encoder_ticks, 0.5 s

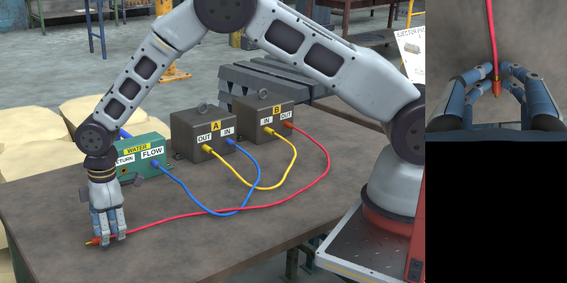R joints -28 53 89 0 38 -125, 806 293 855, 0 0 -100, -89 45 0, 11, tips 18 -13 146, 18 14 146, -18 16 147, -18 -16 147. Torso joints 472. Camera 86 911 1490, 52 -75 -40, -82 -57 -1
1731,2650,3056,2047,2485,622,11,18,-13,146,18,14,146,-18,16,147,-18,-16,147,472

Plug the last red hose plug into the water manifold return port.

1731,2651,3056,2047,2485,622,0,18,-6,146,18,7,146,-18,17,147,-18,-17,146,472
